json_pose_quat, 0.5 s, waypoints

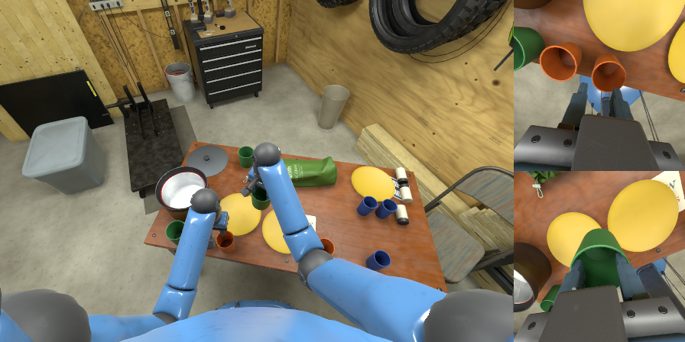R 511 -20 238, 7 3 -100, -49 -87 -6, 48. L 392 142 165, 0 0 -100, -9 -100 0, 35. Base. Head 0 54. Camera 103 -1 927, 59 0 -81, 0 -100 0
{"right": {"position": [0.511, -0.020, 0.238], "rotation": [0.025, -0.966, 0.257, -0.030], "gripper": 0.048}, "left": {"position": [0.392, 0.142, 0.165], "rotation": [0.001, -0.999, 0.047, -0.002], "gripper": 0.035}, "base": [0.000, 0.000, 0.000], "head": [0.000, 0.942]}

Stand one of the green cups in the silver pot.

{"right": {"position": [0.513, -0.019, 0.239], "gripper": 0.051}, "left": {"position": [0.391, 0.143, 0.163]}}
